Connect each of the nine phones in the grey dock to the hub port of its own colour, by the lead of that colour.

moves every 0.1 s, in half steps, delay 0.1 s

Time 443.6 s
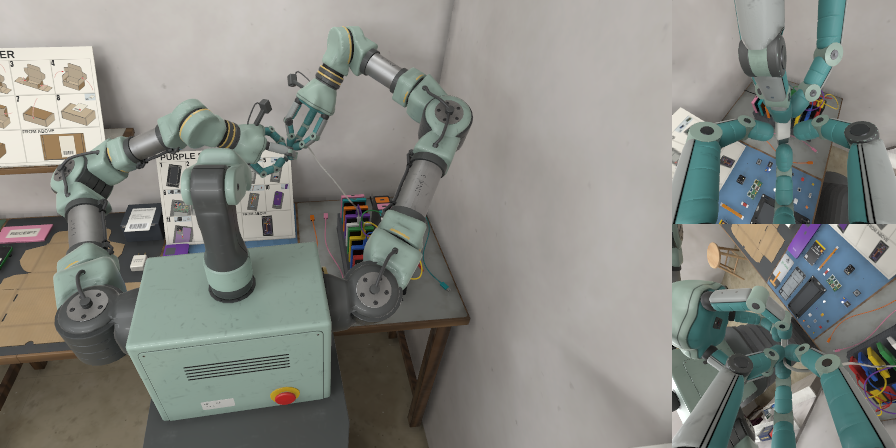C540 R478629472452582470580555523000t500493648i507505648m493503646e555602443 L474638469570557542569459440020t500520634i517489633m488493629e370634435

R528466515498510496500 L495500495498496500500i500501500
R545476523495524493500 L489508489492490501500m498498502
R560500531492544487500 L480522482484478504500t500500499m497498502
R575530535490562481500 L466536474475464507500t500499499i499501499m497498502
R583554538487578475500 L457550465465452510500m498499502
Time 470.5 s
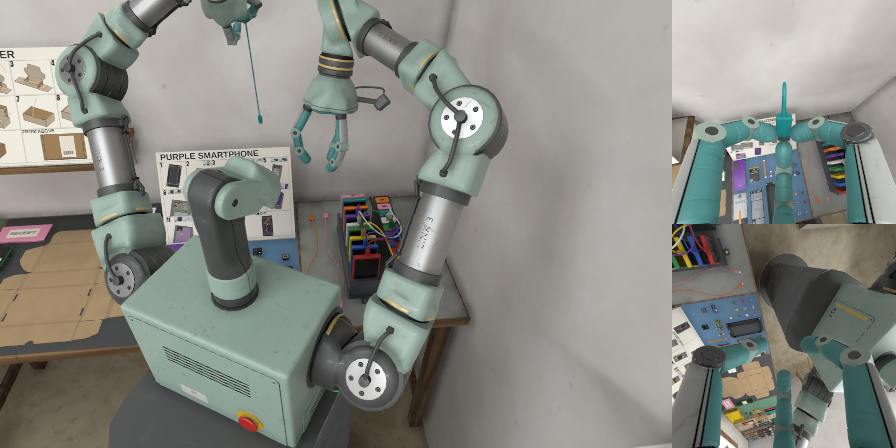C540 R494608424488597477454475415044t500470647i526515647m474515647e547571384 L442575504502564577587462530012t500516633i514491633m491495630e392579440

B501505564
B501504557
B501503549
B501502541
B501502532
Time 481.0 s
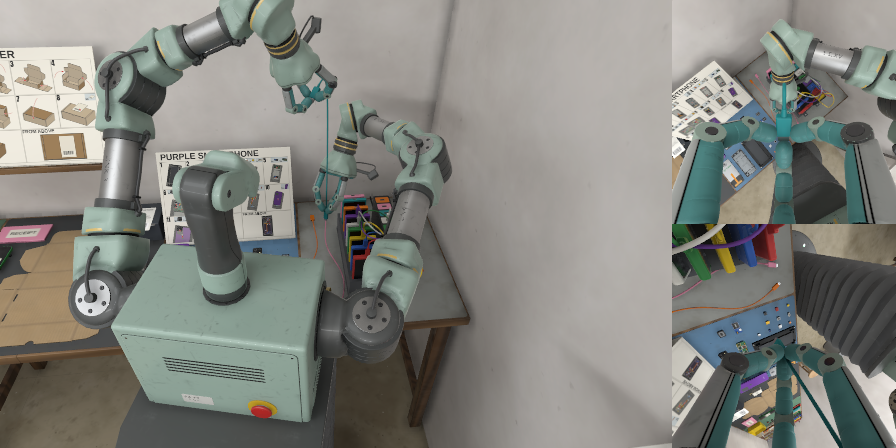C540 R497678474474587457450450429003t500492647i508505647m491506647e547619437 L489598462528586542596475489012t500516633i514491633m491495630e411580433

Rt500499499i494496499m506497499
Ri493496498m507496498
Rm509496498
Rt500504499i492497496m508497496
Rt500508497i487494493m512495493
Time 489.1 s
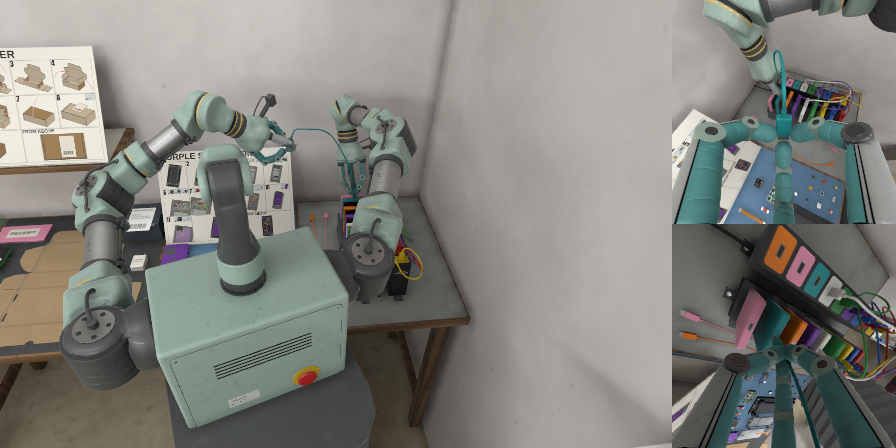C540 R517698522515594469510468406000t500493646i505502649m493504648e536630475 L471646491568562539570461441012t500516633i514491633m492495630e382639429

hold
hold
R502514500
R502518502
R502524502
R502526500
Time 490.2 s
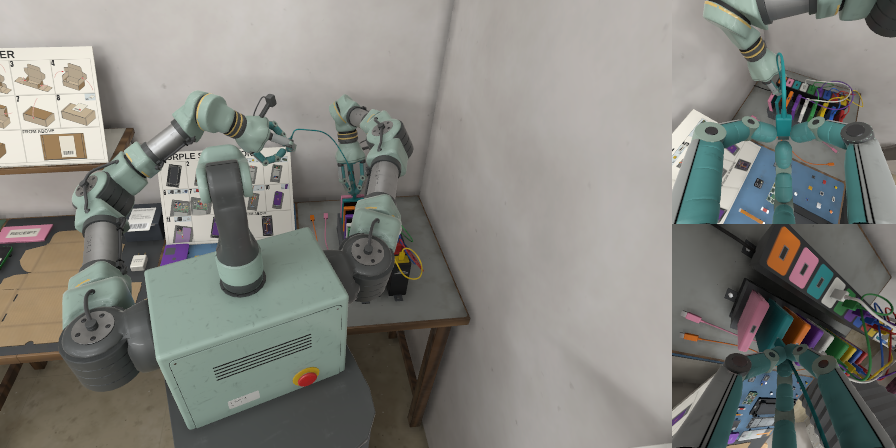C540 R517699523515594469510468406000t500495645i506503649m494504648e534631476 L471646491568562539570461441012t500516633i514491633m492495630e383639429

R501510496
R501504494t500502498i489494493m508494494
R499498494t500494500i500500496m498500497
Rt500488501i508505498m492504499
R499496494t500488502i509506499m490505500
Ri509506499m490505500
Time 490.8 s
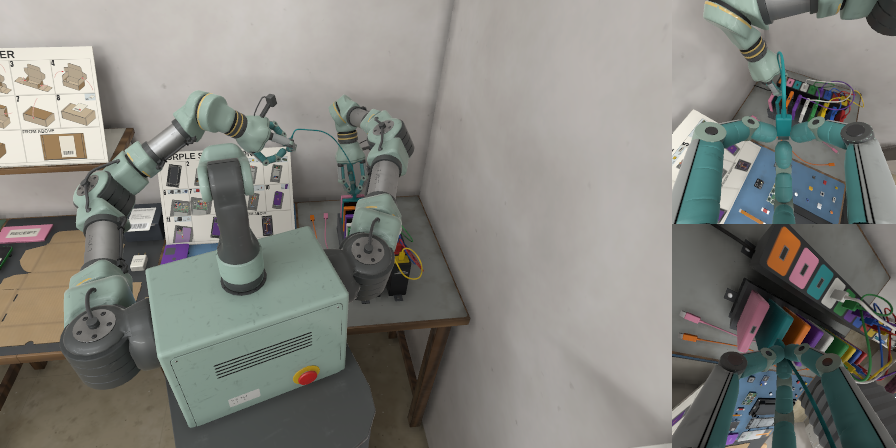C540 R517699523515594469510467406003t500490645i508504647m492505646e534631476 L471646492568563539570461441012t500516633i514491633m492495630e383639429

R499488492m495503500
R499480494502500500500i502501500m499501500
R500468498t500497500i503501501m498501501
R501446510506500499500
R503424522510500501500t500498500i501500500
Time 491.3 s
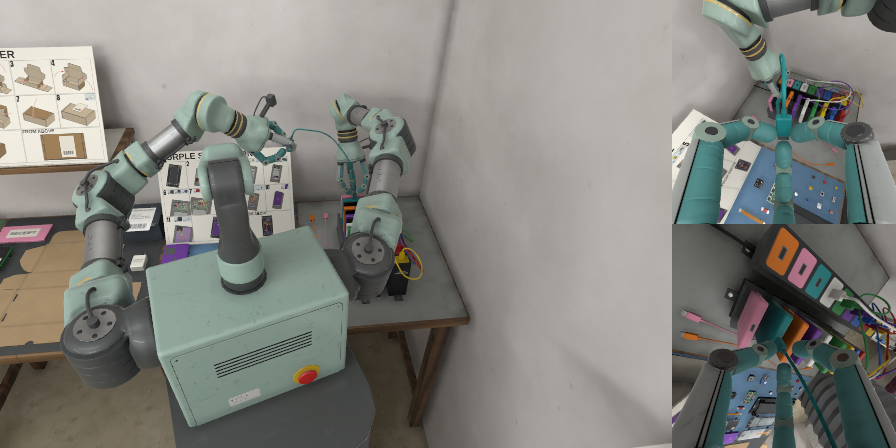C540 R517697522515594470510468406022t500482647i517510646m484510646e535629476 L471646492568563539570461441012t500516633i514491633m492495630e382639429

R500402530516496502500
R492388531521488505500
R473378507520468514500 L497494494
R453374480517448520500 L495492493502500498500
R433370450513430525500 L493488491501500496500
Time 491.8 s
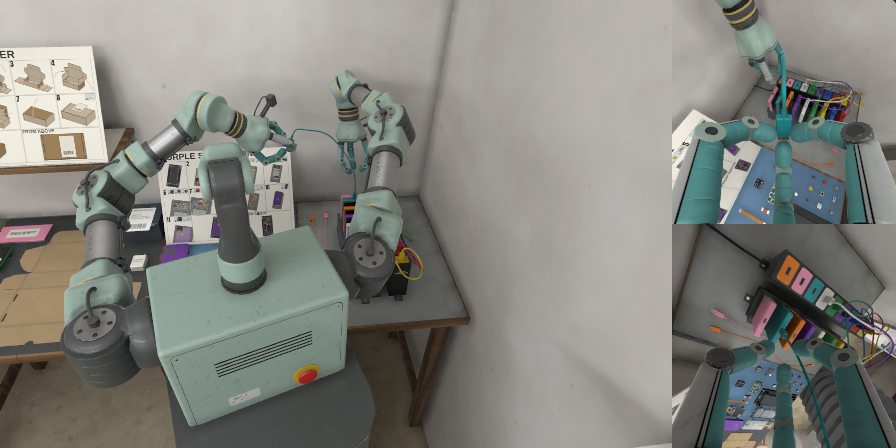C540 R516680528514597480516477404025t500480647i518510646m483510647e534620474 L471646492568563539570461441012t500516633i514491633m492495630e382639429

R421370431511418527500 L489486489503500494500
R414368422509412527500 L486484488505500493500
R411370418508408529500 L482482488505500491500
R409370417506408530500 L482482486505500491500
R409370417506408530500 L482482488505500491500
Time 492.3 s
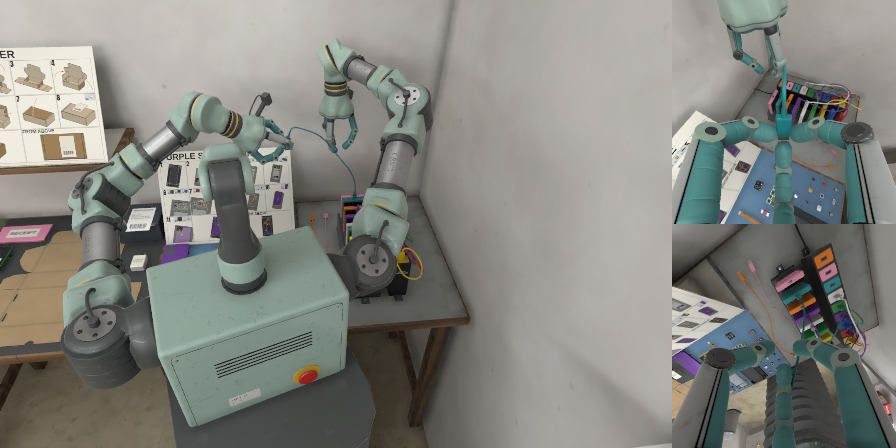C540 R501656518503600492565492424025t500480647i518510646m482510647e542605466 L470644491570559540569460440012t500516633i514491633m491495630e379640427

R409370419506408530500 L486484488505500491500
R411368418508408529500 L489484489
R411370418508408529500
R411370418508408529500 L495490493502500498500i496504496
R414378422507410527500
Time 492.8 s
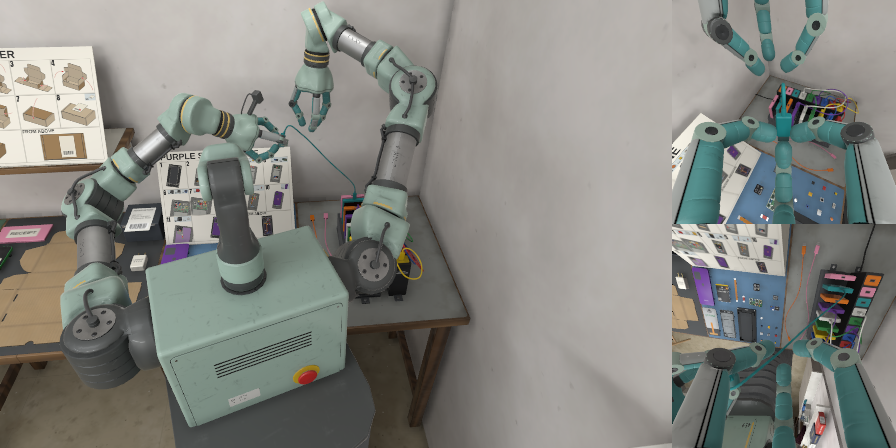C540 R484631503488599494596510476025t500480647i518510646m482510647e540593460 L467641489572555542567458439012t500516633i514491633m492495630e376642426

R420392427505416526500 Li495505496m501501500
R439436445505432522500 L498498496t500496497i494506495m501501499
R463482462504452516500 Lt500495497m502501499
R488530483501472510500
R503554496 Lm500501500
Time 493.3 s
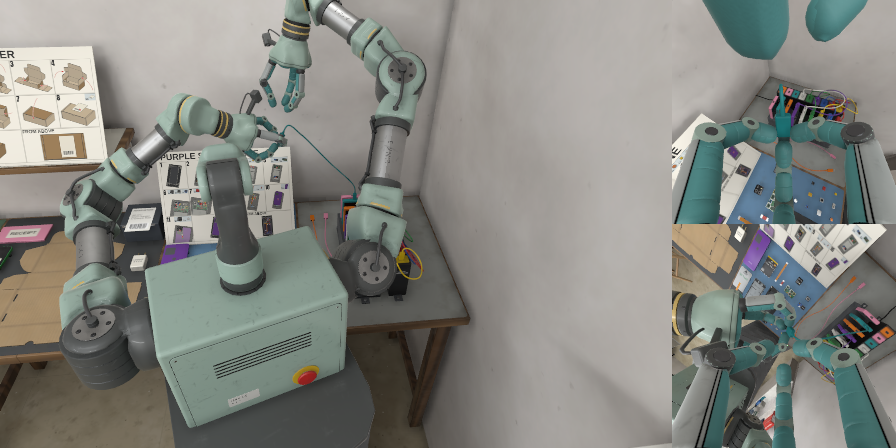C540 R469614491477597489593525527025t500480647i518510646m482510647e533586456 L467641489573554542567458439011t500516632i514491632m493495629e376643426

R508554501 Lt500497498i497505497m498499501
R508538501
hold
R500506496 Li497506497
Lt500496498i496506497m501501500
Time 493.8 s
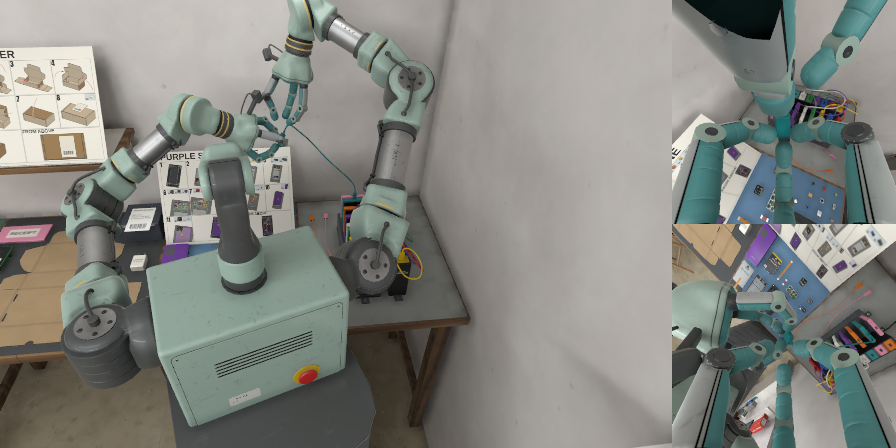C540 R471623491475596487591528532025t500480647i518510646m482510647e538591459 L467641489573554542567458439012t500516632i513491632m492495629e376643426

Lt500495497i495507496m502501499
hold
Lt500496498i497506497m500500501
Lt500497498i498505497m498499501
hold
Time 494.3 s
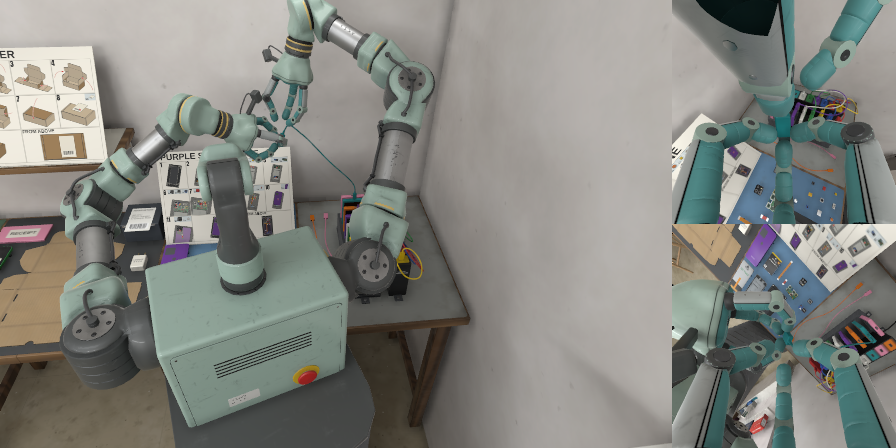C540 R470623491475596487591528532025t500480647i518510646m482510647e538592459 L467641489573554542567458439011t500516633i513491632m493496629e376643426

R497500494500500502500t500506500i496498500m505497500 Lt500496498i497506497
R500508496497500504500 Li496506497m501500500
R500518496491500511500i496498500 Lt500495497i495507496m502501499
R502532500484498518500t500503499i497498499m504498498 Lt500496497i496506496m501501500
R502540500481498523500t500501500i498499500m501500500 Lt500496498i498505498m499500501
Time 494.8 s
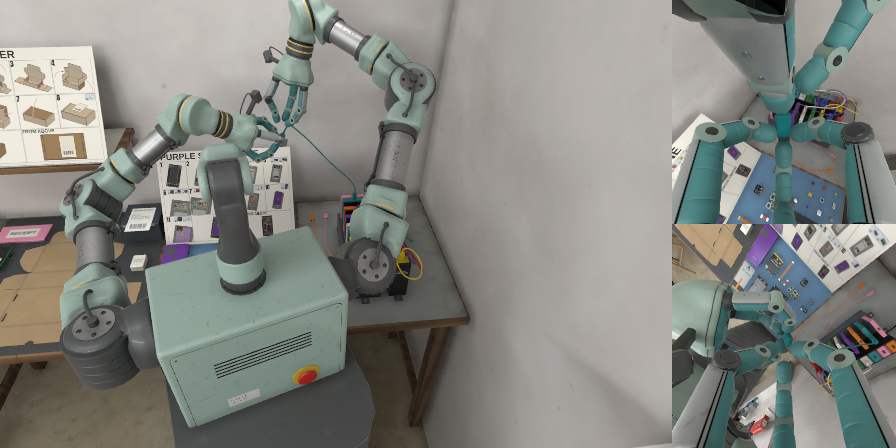C540 R470624491474595486590530532016t500485647i514508647m487508647e539593460 L467641489573554542567458439011t500516633i514491633m493495629e376643426

R504542501479498523500
R502536500482500520500
R500524496488500514500 Li497505497
hold
hold
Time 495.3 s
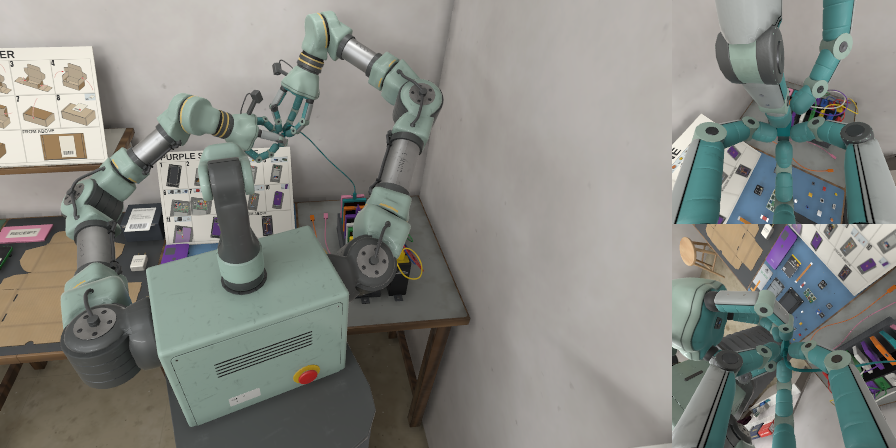C540 R471631491461588474585545528013t500486647i513507646m487508647e545603464 L467641489573554542567458439012t500516633i514491633m492495630e376643426

hold
hold
Rt500506500i496498500m505497500
R500498498
Rt500506500i500501500m501499500
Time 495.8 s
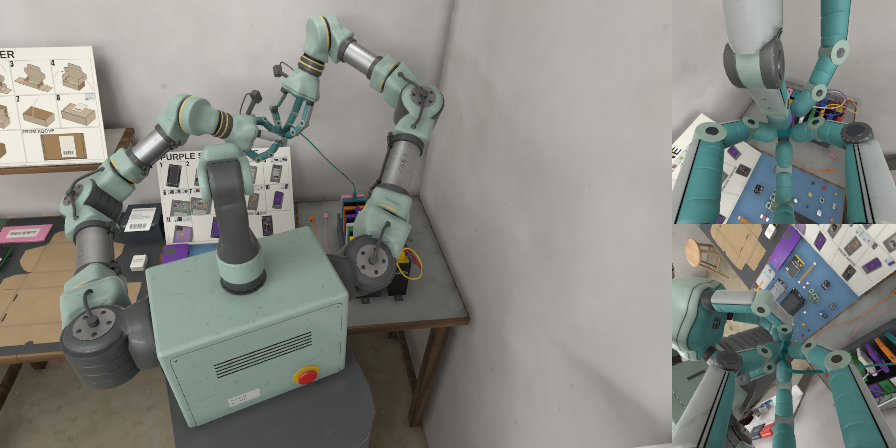C540 R471632491460588473584547527012t500487647i512507647m488507647e545604464 L467641489573554542567458439012t500516633i514491633m492495630e376643426

Rt500502499i498499499m503498498
Rt500505497i493496497m508495496 Lt500496497i496506496
Rt500507496i491494496m510494495
Lm501500499
Rt500506497i492495496m508496496 Li497506497m500499500
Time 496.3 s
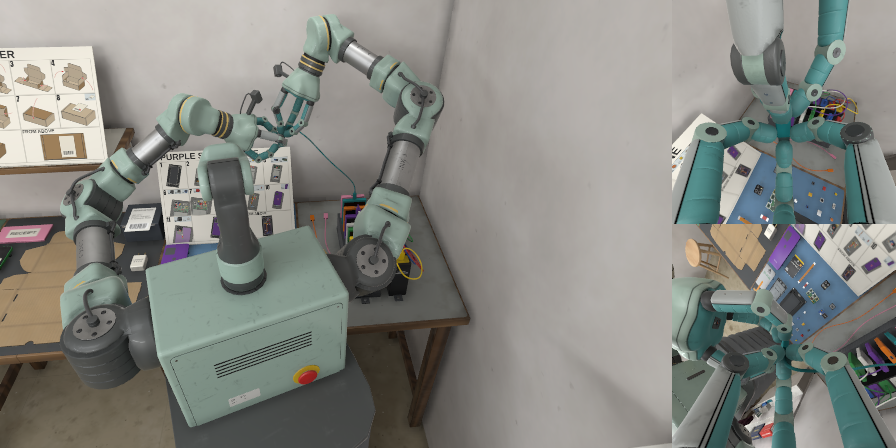C540 R471632491460588473584547527002t500492646i509506646m492504646e545604464 L467641489573554542567458439011t500516633i514491633m492495630e376643426

Rt500507497i491495495m509495495 Li496507496m501500500
Rt500507496i490494494m510494494 Lt500495497i495508496m501501500
Rt500508496m511494494 Lt500494496i494508495m501501499
Ri489493494 Li493509494m501502499
Lt500493495i492510493m502501498
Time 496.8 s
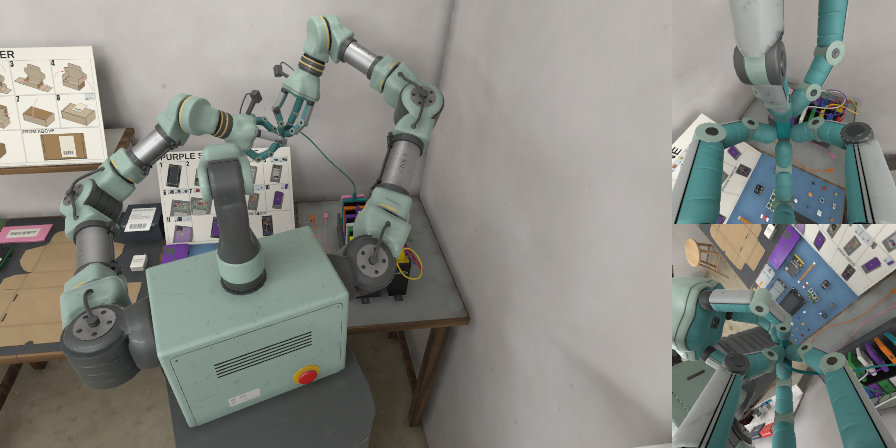C540 R471632491460588473584547527001t500493646i509506646m493505646e545604464 L467641489573554542567458439010t500516633i514491632m493496629e376643426

Li493510493m502501498
Ri489493493 Lt500495497i495506496m501500499
Rt500508496 Lt500499499i499502499m499500500
Lt500501500i501500500m498499501
Rt500507496i490494494m510494494 Lt500503500i502499500m497498501
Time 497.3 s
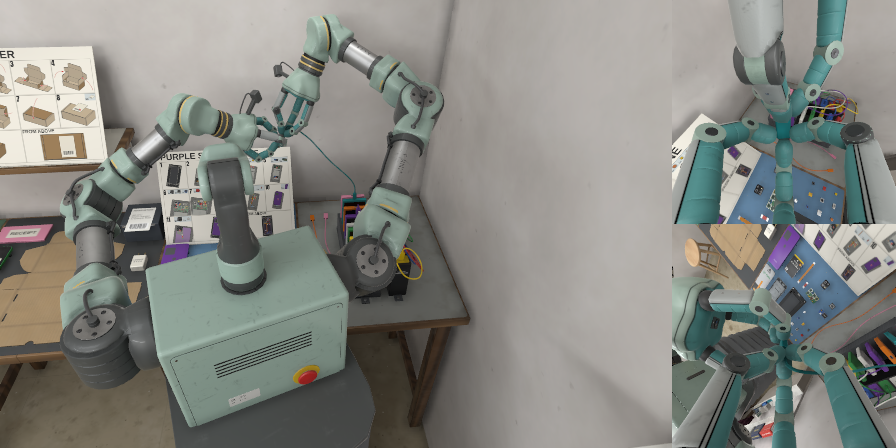C540 R471632491460588473584546527001t500493646i508505647m493505646e545604464 L467641489573554542567458439009t500515633i513490632m494497628e376643426

Rt500506497i491494495m509494495 Lt500504500i504498500m496498501
Rt500505497i493495495m507495496
hold
Li499501500m498499501
hold
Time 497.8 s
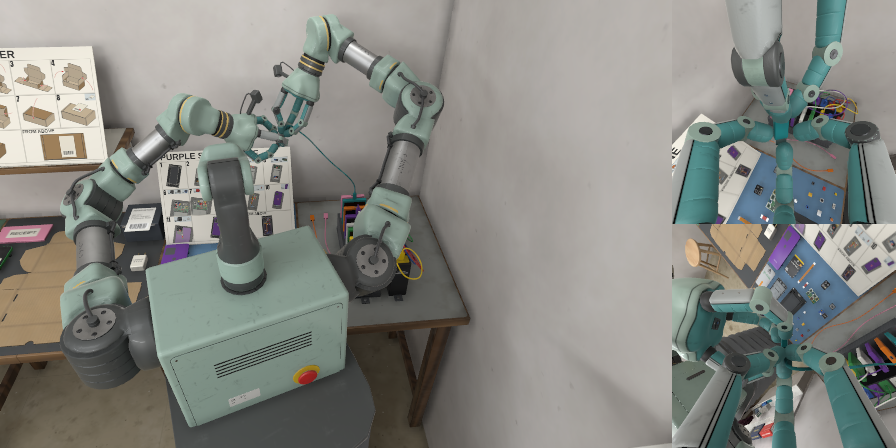C540 R471632491460588473584547527000t500494646i508505646m494504646e545604464 L467641489573554542567458439018t500519632i517488632m491495628e376643426

Ri492495496m507495496
Ri492495495
Rt500505497m508495495
R500494496i491495495 Lm499499500
R504486498t500506497
R510476503500502500500
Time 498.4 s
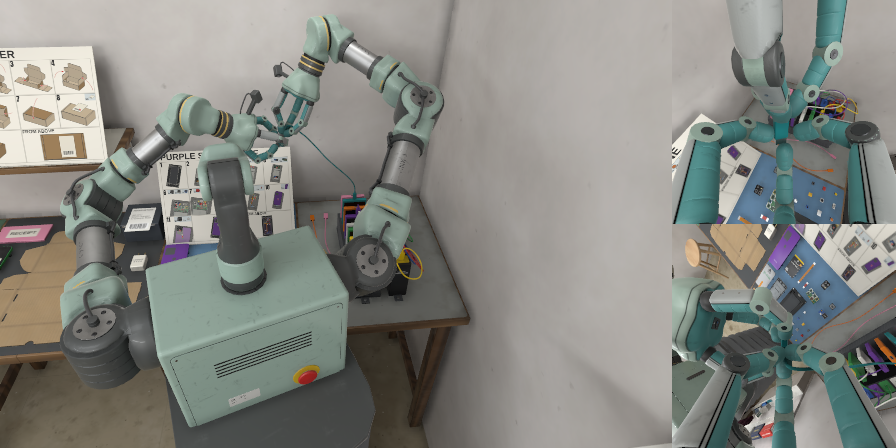C540 R471632491460588473584547527000t500494646i508505646m494504646e545604464 L467641489573554542567458439018t500520632i516489632m489495629e376643426

R523466509500506498500 L497500494498498500500m500500501
R538470515498518496500 L490504487496492500500m501500500
R557490519495538491500i490495494m509495495 L478514472486480502500m498499501
R575518523492558485500t500507497 L466524456478466503500i501501500m497498502
R588544523489574479500m509494494 L454536439466452504500m496497502
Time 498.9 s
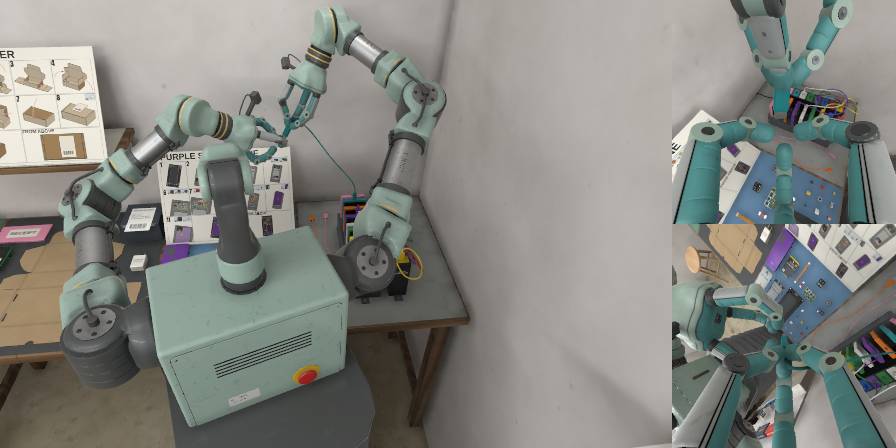C540 R476628494460588475587546520000t500494646i508505646m494504646e547602462 L466642488571555543569457442018t500520632i516489632m489494629e375643425

R594562524489586475500i490494494 L445546430461444507500t500499500m496498502
R598570524487590473500t500507496i489494493m510494493 L438552425457438507500m497498502
R596572526487592473500 L436554423455434508500
R596574526487594473500 L434554424455432508500
R596574526489594473500 L434554424453432508500e482476486
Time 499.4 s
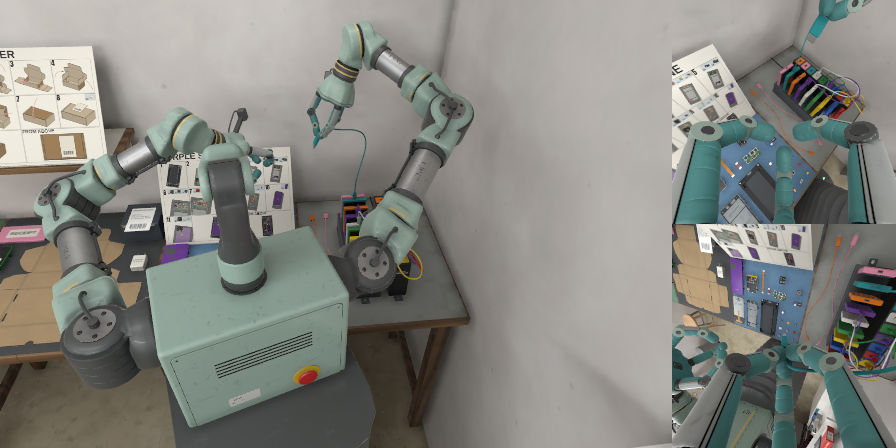C540 R494639500464593489589531468000t500494646i508505646m494504646e561608458 L455651476552570550585450481021t500519632i516490632m484491632e366638420

R598574526489594473500 L434554424453432508500e486474488
R598574528489594475500 L436554423453434508500e489478489
R596574528489594475500 L436554423453434508500e487484490
R596574528487594473500 L434554424453434508500
R596574528487594473500 L434556426453434508500
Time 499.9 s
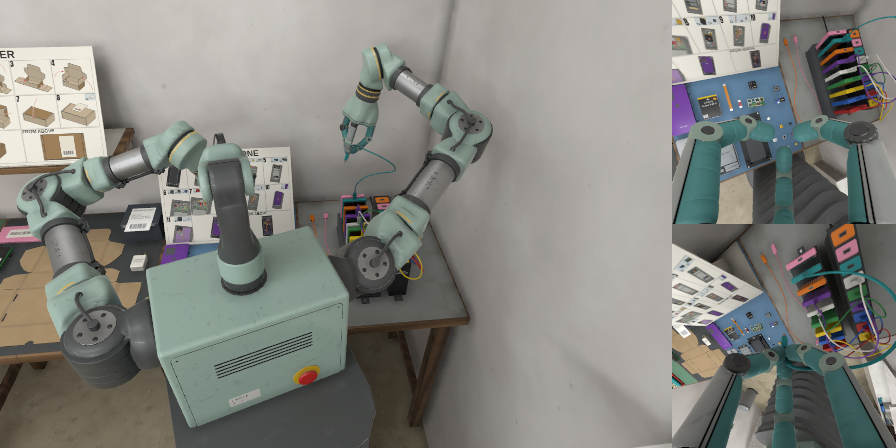C540 R513654506477597500556514419000t500494646i508505646m494504646e571615454 L442663462527586543583457535022t500519632i516490632m484491632e363633417

R596574528487594473500 L434554426455434510500
R596574528489594473500 L434556426455434510500
R594576526489590473500 L434554426455434510500
R586580525489582477500 L436554427455436508500
R573586521492570481500 L441550433457440507500
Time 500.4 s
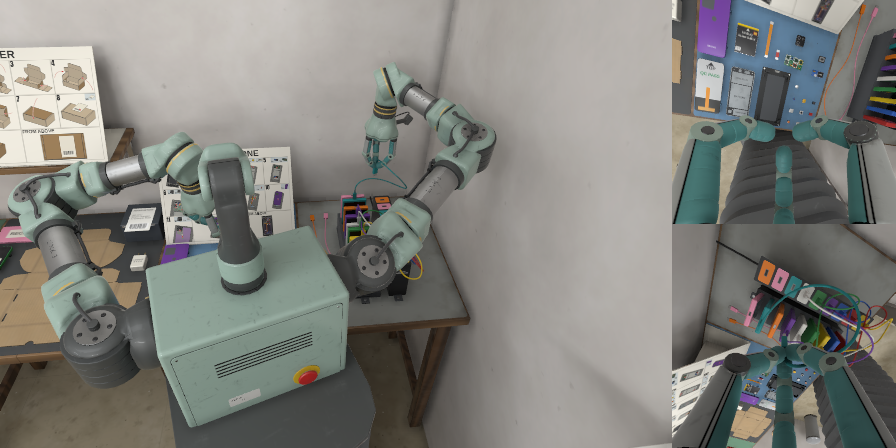C540 R532669513495600500499500400000t500494646i508505646m494504646e574620454 L429674447507597522559478578022t500519632i516490632m484491632e360634415

R550598514494548487500 L451540448465452506500
R529608506497530490500 L465528462474466505500
R512612500 L479514476486480502500
R504604498
R501582496 L497502492
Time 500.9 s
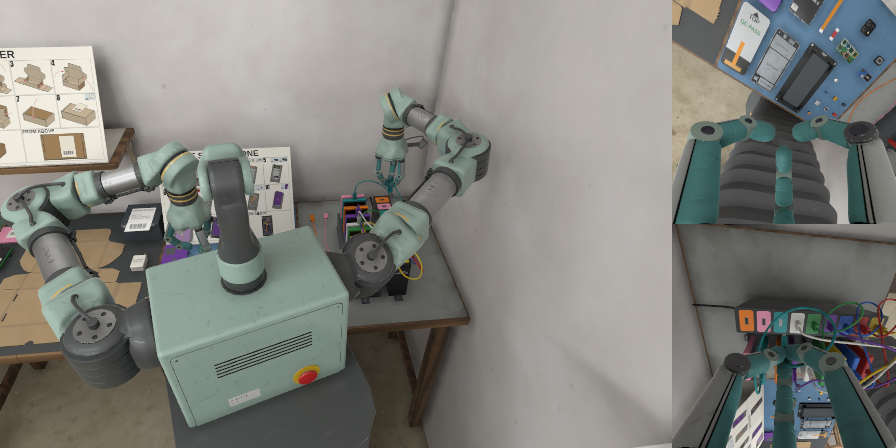C540 R542689516504600496466497406000t500494646i508505646m494504646e574628456 L420682437500600501533499595022t500519632i516490632m484491632e356638413

R500556496
R500530496
R498512496
hold
hold
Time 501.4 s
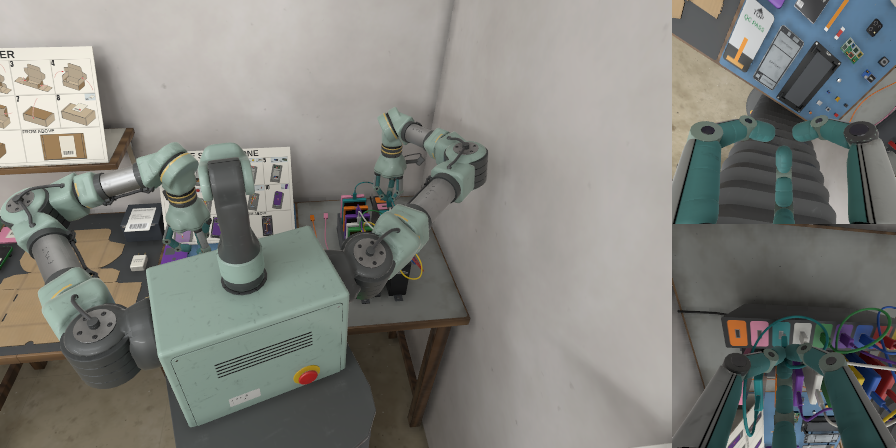C540 R543701516504600496466497406000t500494646i508505646m494504646e575633456 L420682437500600500531500595022t500519632i516490632m484491632e356638412

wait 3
R500496498
Re491492507
hold
R498494498
hold
hold
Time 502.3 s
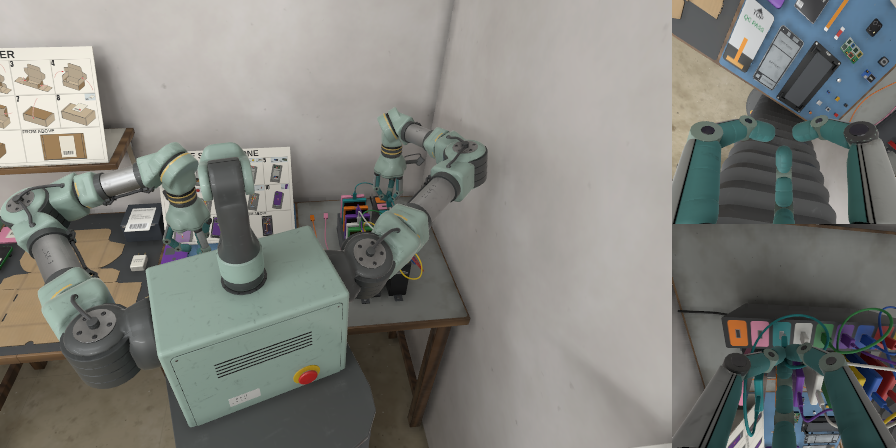C540 R543701516504600496466498406000t500494646i508505646m494504646e574632456 L420682437500600500531500595022t500519632i516490632m484491632e356638412

hold
R502506498503502508500
R504516500506504515500
R504522498506504517500
R500520498504504514500
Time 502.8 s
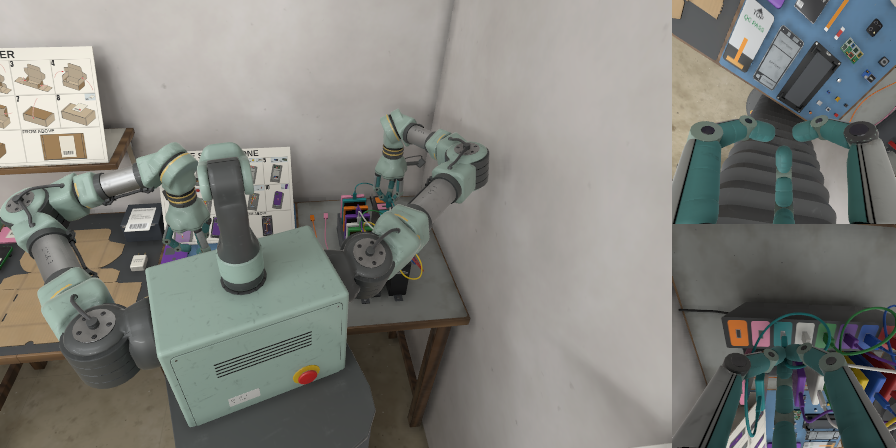C540 R543702516500600497465497406000t500494646i508505646m494504646e575633456 L420682437500600500531500595022t500519632i516490632m484491632e356638412

R498516496503502508500
R496514497
R496514497
R498514496
hold
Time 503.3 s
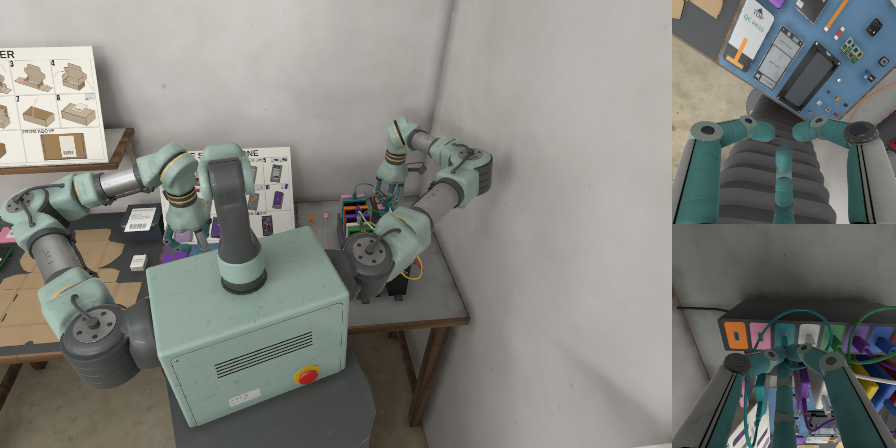C540 R542706516495600499464497407000t500494646i508505646m494504646e577636454 L420682437500600500531500595022t500519632i516490632m484491632e356638412

hold
hold
hold
R503510496
R505516493
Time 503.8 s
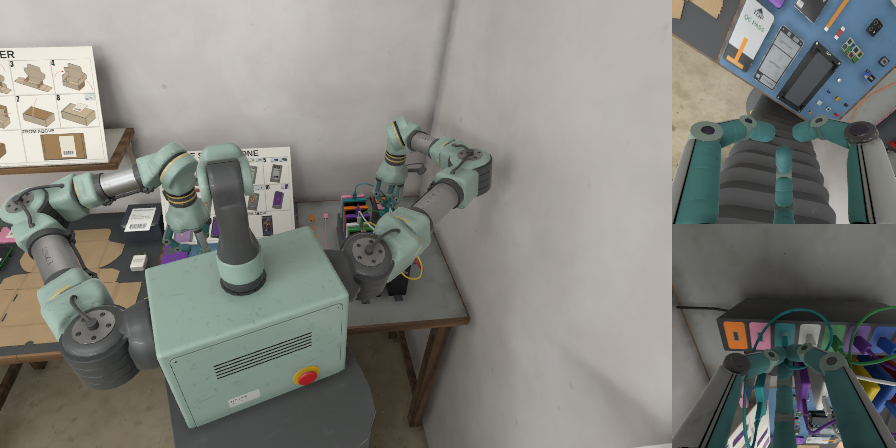C540 R542706516494600499464497407000t500494645i508505646m494505646e577636454 L420682437500600500531500595022t500519632i516490632m484491632e356638412

R505522493
R505524495
R505524495
hold
hold
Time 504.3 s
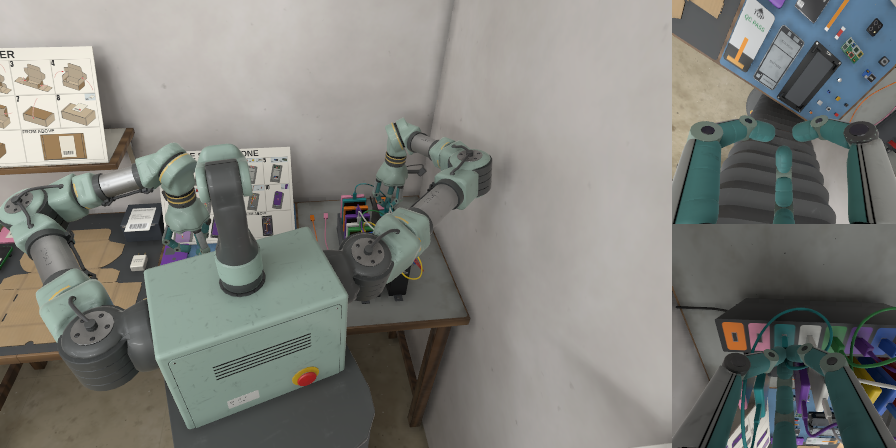C540 R542707516494600500464498407000t500495645i508506646m494505645e577637454 L420682436500600500531500595022t500519632i516490632m484491632e356638413

hold
hold
R503510496 L511508507500502498500
R503506496i490493494m510493495 L526522517498506496500t500498499i497502499m503502499
R501502496t500502498i494495496m506496496 L553546536493512493500t500499500i499501500m501501500
R500498498t500494501i501500499m497501500 L577568553490516487500t500498499i497502498m503502498e562566547
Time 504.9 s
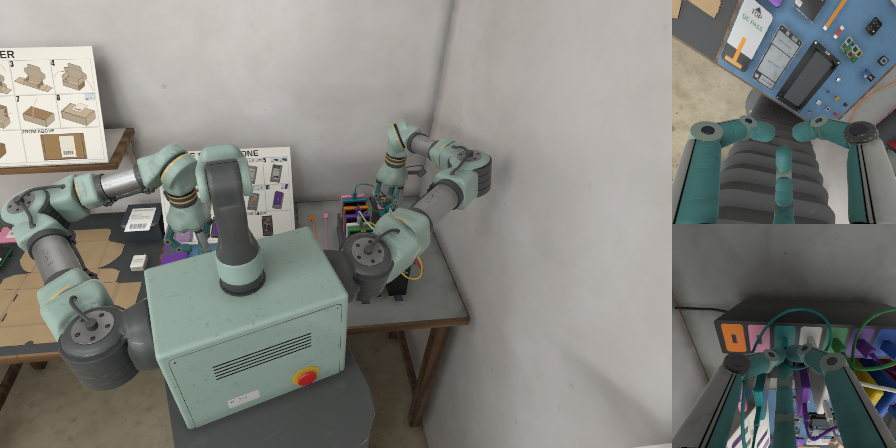C540 R542708516494600500464498407000t500495645i508506646m494505645e577637454 L421684437501600500532500595021t500518632i516491632m484491632e357639413

R500496498t500489501i507503500m492504501 L597586564488520483500t500500501i500500501m500500501
Rt500488502i508504501m491505502 L606598571488522481500
R498494496500500500500i508504501m490505502 L606600571488522481500m499499501
R497490494t500497501i503502501m495502501 L601594568490522483500
R497478494i501500500m499500500 L581576554492518485500
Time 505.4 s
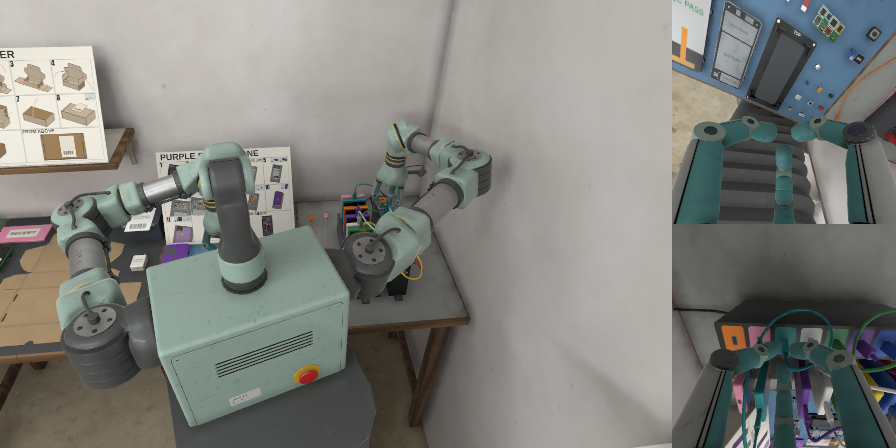C540 R543708517495600499464497407018t500482647i515509646m486508647e577637454 L439699450510599490544504590018t500518633i515491633m485492633e371652423

R498464496t500496500i503502500m497502500 L559554539497512488500
R498444496t500488500i511506500m490506500 L535532520
R498428496t500480500i518510501m483510500 L515514508500502496500
R498416496t500476500i521512501m479512500
R500410496i516509500 L500498498
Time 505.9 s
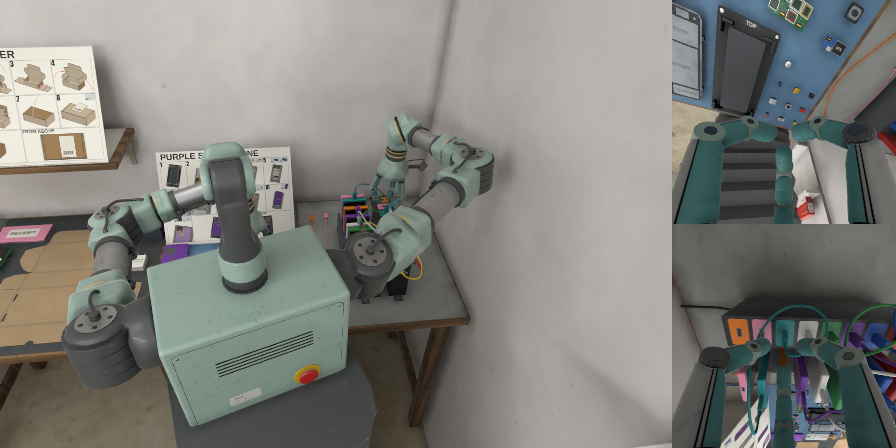C540 R542701516494600499464497407041t500471647i524514647m476514647e578635454 L451710457516598485552504586019t500518633i515491633m485491633e383660427

R500406496t500491499
R498406496
R492406499
R484406500
R476406501
